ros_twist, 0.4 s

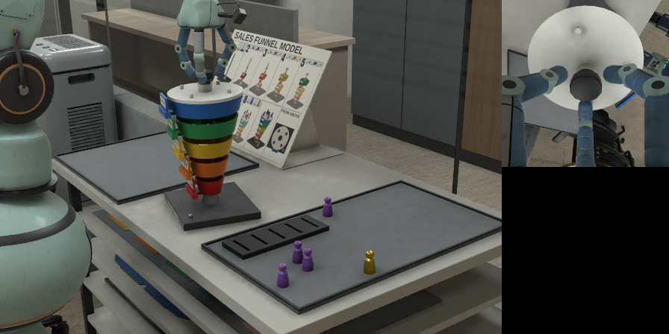R 364 42 1072, 1 1 -100, -99 14 0, 45, tips 0 -30 146, 26 15 146, -26 15 147. Base. Camera -327 -1188 1389, 51 79 -34, 83 -55 -3

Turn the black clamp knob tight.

twist: {linear: {x: 0.000, y: 0.000, z: 0.000}, angular: {x: 0.00, y: 0.00, z: 0.00}}
gripper: {position: 0.036}
thumb: {thumb_x: 0.000, thumb_y: 0.011, thumb_z: -0.001}
index: {index_x: -0.010, index_y: -0.005, index_z: 0.000}
middle: {middle_x: 0.009, middle_y: -0.007, middle_z: 0.000}
cmd_vel: {linear: {x: 0.000, y: 0.000}, angular: {z: 0.000}}
